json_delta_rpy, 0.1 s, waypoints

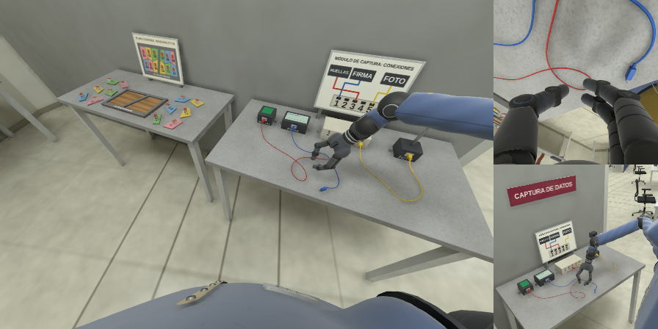R 704 -306 102, 10 42 -90, -91 -33 -25, 22, tips 0 -23 176, 15 22 178, -15 21 178. Base. Camera 133 -5 743, 64 4 -77, 5 -100 -1

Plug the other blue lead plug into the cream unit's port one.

{"arm": {"position": {"x": -21.6, "y": -10.9, "z": -4.4}, "rotation": {"roll": 1.4, "pitch": 9.6, "yaw": 3.6}, "thumb": {"thumb_x": 0.0, "thumb_y": -0.3, "thumb_z": -0.1}, "index": {"index_x": 0.0, "index_y": 0.8, "index_z": -0.2}, "middle": {"middle_x": 0.0, "middle_y": -0.2, "middle_z": -0.1}}, "base": {"forward": -0.2, "left": 0.1, "turn_left": 0.0}}
